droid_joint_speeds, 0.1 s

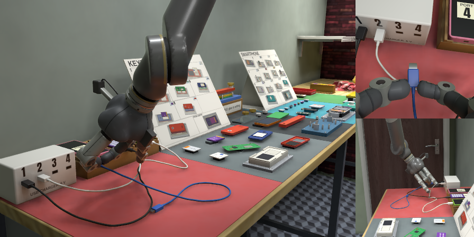R joints 13 61 39 118 55 -51 50, 636 182 898, 61 6 -79, 12 -99 1, 8, tips 0 -18 158, 30 108 169, 0 13 161, -30 109 169. Torso joints 894. Camera 52 652 1161, 61 -76 -22, -78 -63 1

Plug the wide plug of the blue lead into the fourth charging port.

[-0.15, 0.23, -0.11, -0.43, 0.10, 0.06, -0.08, 1.00, 0.000, 0.010, -0.005, 0.000, -0.010, 0.008, 0.000, 0.000, 0.000, 0.000, -0.014, 0.002, 0.000]
